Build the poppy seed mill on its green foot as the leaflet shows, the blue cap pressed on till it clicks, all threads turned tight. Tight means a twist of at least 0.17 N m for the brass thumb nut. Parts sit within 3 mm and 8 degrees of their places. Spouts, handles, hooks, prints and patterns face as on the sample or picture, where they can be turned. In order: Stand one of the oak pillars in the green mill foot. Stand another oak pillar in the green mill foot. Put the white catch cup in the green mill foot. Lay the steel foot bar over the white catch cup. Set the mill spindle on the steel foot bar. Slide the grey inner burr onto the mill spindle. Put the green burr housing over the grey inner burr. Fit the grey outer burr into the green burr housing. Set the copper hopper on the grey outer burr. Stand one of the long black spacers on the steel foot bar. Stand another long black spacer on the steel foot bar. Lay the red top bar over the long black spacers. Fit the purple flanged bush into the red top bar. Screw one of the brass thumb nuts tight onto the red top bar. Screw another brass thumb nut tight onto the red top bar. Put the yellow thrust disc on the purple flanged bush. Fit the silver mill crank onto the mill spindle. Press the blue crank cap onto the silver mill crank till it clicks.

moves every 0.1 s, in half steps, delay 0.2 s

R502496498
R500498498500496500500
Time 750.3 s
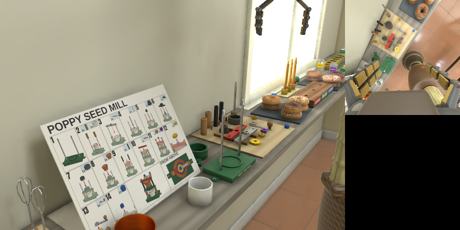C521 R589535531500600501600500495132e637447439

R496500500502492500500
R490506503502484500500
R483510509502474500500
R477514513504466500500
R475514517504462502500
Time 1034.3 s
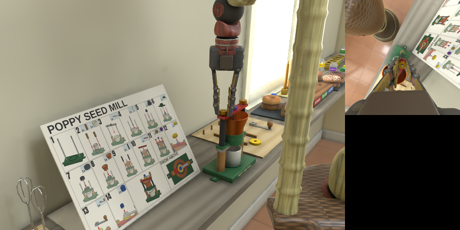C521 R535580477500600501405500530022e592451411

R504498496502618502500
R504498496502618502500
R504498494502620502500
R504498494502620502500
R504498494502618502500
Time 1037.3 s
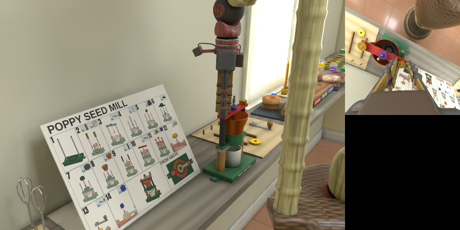C521 R535580476500600501483501401032e592451411

R504488498
R504476498
R504450498
R506428500502500500525
R508428502500496500500
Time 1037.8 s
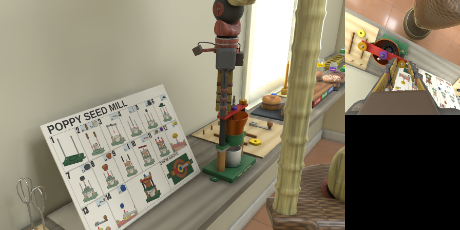C521 R535576477500600501483501401032e594450409

R509434511500492500500
R519450525500486498500
R528470536500480498500
R535494544500476500500
R539508546500474500500
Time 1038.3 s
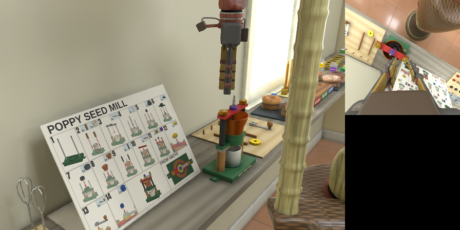C521 R539562481500600501492501400042e597448406

R541516545500474500500
R539518544500474500500
R537518546502474500500
R537518546502474498500
R539520544502474498500
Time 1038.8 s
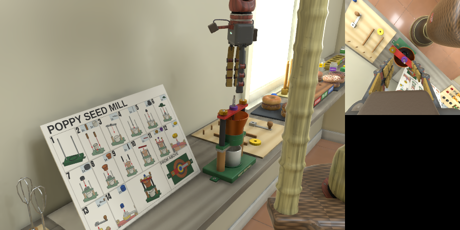C521 R548566494499600501515501401058e595449412

R539518544502476500500
R539518546502476500500
R539518546502474500500
R539520546502474498500
R537520546502474498500
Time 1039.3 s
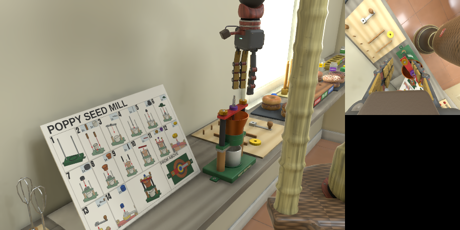C521 R558572506499600501537501407058e594451421

R537532544500474498500
R539548544500474500500
R539570544502474500500
R539584546502476500500
R539592544502476500500
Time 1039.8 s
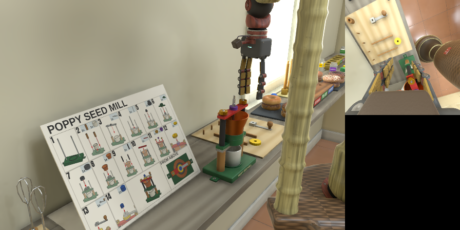C521 R568585520499600501559501419058e593456434

R537594544502476500500
R532590536502478500500
R524586528502484498500
R515580513504490498500
R508574504
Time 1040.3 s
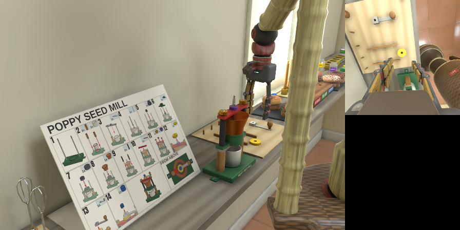C521 R575607529500600500572500430058e592467453

R502564498
R500550498
R500530496
hold
R502496498
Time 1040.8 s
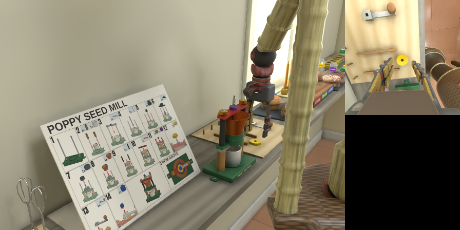C521 R576622530500600501573501432058e590474461

hold
hold
R502510500
R502524502
R502534500498500500500
